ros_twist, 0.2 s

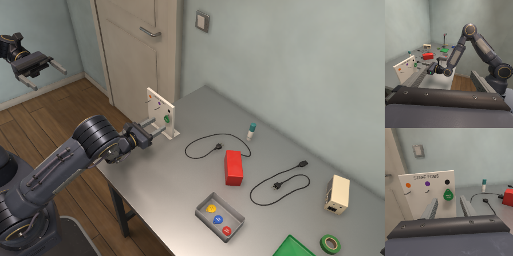R 633 -131 972, 100 2 0, 2 -100 0, 55. L 359 125 1177, 22 -95 -20, -97 -23 1, 110. Base. Camera 145 -773 1774, 52 47 -71, 72 -69 7

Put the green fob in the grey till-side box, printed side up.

right_twist: {linear: {x: 0.077, y: 0.007, z: -0.003}, angular: {x: 0.00, y: 0.00, z: 0.00}}
right_gripper: {position: 0.045}
left_twist: {linear: {x: 0.000, y: 0.000, z: 0.000}, angular: {x: 0.00, y: 0.00, z: 0.00}}
left_gripper: {position: 0.110}
cmd_vel: {linear: {x: 0.000, y: 0.000}, angular: {z: 0.00}}
